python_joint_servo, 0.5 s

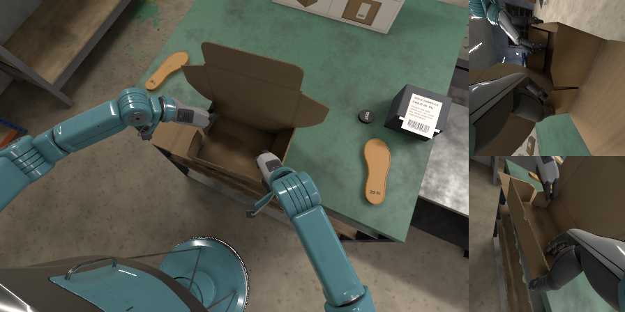R joints 43 34 -51 104 46 -70 13, 468 -111 44, -10 -1 -100, 77 63 -8, 70, tips 15 5 125, 21 88 125, 4 91 125. L joints 44 34 -50 92 55 -42 -58, 573 118 60, 63 2 -77, -8 100 -5, 0, tips 14 -40 124, 22 -51 126, 5 -52 125. Torso joints 360. Base. Camera 309 -160 707, 26 22 -94, 45 -89 -8
right.servo_j([0.754, 0.586, -0.888, 1.822, 0.810, -1.224, 0.235])
right.gripper.move(0.070)
right.move_thumb(0.015, 0.005, 0.125)
right.move_index(0.021, 0.088, 0.125)
right.move_middle(0.004, 0.091, 0.125)
left.servo_j([0.769, 0.590, -0.881, 1.614, 0.966, -0.730, -1.017])
left.gripper.move(0.000)
left.move_thumb(0.014, -0.040, 0.124)
left.move_index(0.022, -0.051, 0.126)
left.move_middle(0.005, -0.052, 0.125)
torso.move(0.360)
base.move(0.000, 0.000, 0.000)

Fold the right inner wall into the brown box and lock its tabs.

right.servo_j([0.794, 0.632, -0.896, 1.704, 1.083, -1.105, -0.227])
right.gripper.move(0.069)
right.move_thumb(0.015, 0.005, 0.124)
right.move_middle(0.004, 0.090, 0.125)
left.servo_j([0.771, 0.581, -0.889, 1.585, 0.981, -0.730, -1.034])
left.move_thumb(0.020, -0.074, 0.106)
left.move_index(0.018, -0.027, 0.113)
left.move_middle(0.005, -0.042, 0.119)
